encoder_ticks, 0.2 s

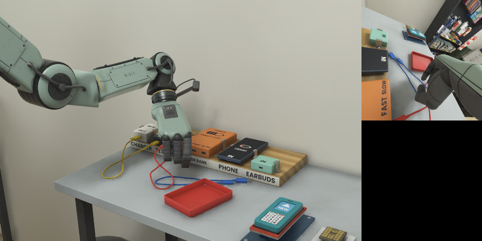R joints -17 37 54 -33 -111 120, 655 55 42, 3 -1 -100, -33 -95 0, 5, tips 22 39 129, 24 74 131, 8 52 90, -13 48 80. Torso joints 688. Base. Camera 80 -916 543, 48 81 -32, 85 -52 -3
1854,2468,2665,1678,791,3418,5,22,39,129,24,74,131,8,52,90,-13,48,80,688,0,0,2048

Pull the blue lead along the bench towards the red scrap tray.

1859,2480,2619,1692,812,3429,5,22,38,129,24,74,130,8,52,89,-13,49,80,688,0,0,2048
